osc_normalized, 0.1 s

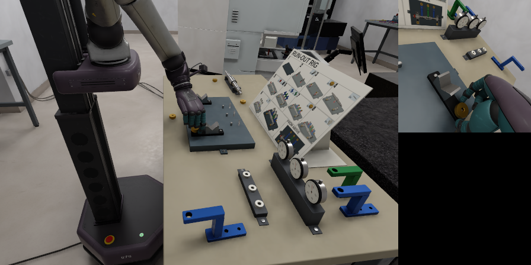R 321 -247 913, 2 1 -100, 38 -92 0, 17, tips 11 24 125, 20 68 126, 7 43 70, -10 41 63, -22 40 57. Base. Camera 197 -904 1331, 17 82 -55, 98 -18 4

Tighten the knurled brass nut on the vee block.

[0.000, 0.000, 0.000, 0.000, 0.000, 0.000, 0.88, -0.007, 0.016, 0.000, 0.008, -0.017, -0.003, 0.000, 0.000, 0.000, 0.000, 0.000, 0.000, 0.000, 0.000, 0.000, 0.000, 0.000, 0.000]
